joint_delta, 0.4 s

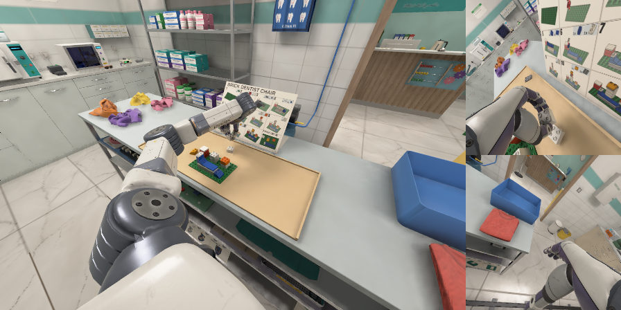R joints -50 79 98 115 94 -100 15, 351 -486 308, 0 0 -100, 100 0 0, 96, tips 15 -12 123, 21 106 124, 4 106 125, -13 107 122, -28 104 102. L joints 55 68 -44 83 38 -106 92, 519 609 90, 0 0 -100, 3 -100 0, 25, tips 15 -28 124, 24 -68 125, 7 -68 125, -10 -41 57, -22 -41 51. Torso joints 656. Base. Head 52 39. Camera 103 67 518, 48 61 -63, 78 -62 0

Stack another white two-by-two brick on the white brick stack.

L375699518689639714399485t503468486i498519494m499517493r499499499l500500500 B500500500
